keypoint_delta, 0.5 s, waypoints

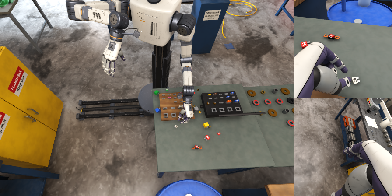R -179 640 569, 0 100 0, -46 0 -89, 96, tips 15 -12 123, 21 106 124, 4 106 125, -13 107 122, -28 104 102. L 195 1074 434, -48 82 -31, -54 0 84, 1, tips 15 -35 124, 16 -59 126, 6 -43 74, -10 -40 66, -21 -39 59. Base. Camera 2019, -3 86 50, 100 4 0

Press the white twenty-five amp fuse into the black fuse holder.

R500499501 L502518500502500496498500504t500500500i500500500m500500500r500500500l500500500 B500499500
